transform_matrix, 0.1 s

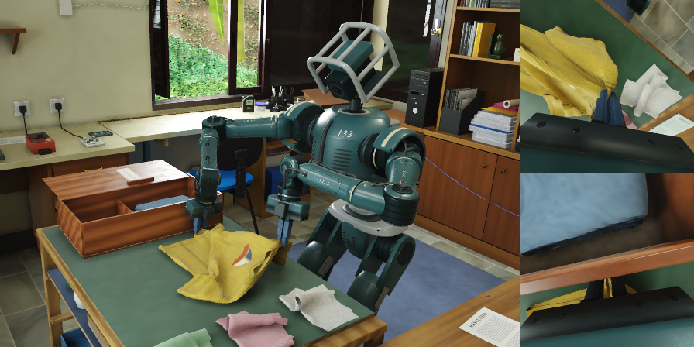R 460 -238 27, 0 -31 -95, -100 1 0, 13. L 416 148 132, 17 6 -98, -34 94 0, 3. Base. Camera 1235 1148 764, -56 -76 -32, -81 58 3
right matrix: -0.010 -1.000 -0.001 0.460 -0.951 0.009 -0.309 -0.238 0.309 -0.002 -0.951 0.027; gripper: 0.013
left matrix: -0.926 -0.336 0.169 0.416 -0.331 0.942 0.057 0.148 -0.179 -0.004 -0.984 0.132; gripper: 0.003
base: 0.000 0.000 0.000

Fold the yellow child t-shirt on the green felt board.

right matrix: -0.012 -1.000 0.007 0.463 -0.951 0.009 -0.310 -0.239 0.310 -0.011 -0.951 0.026; gripper: 0.010
left matrix: -0.927 -0.336 0.167 0.416 -0.330 0.942 0.063 0.150 -0.178 0.003 -0.984 0.131; gripper: 0.002
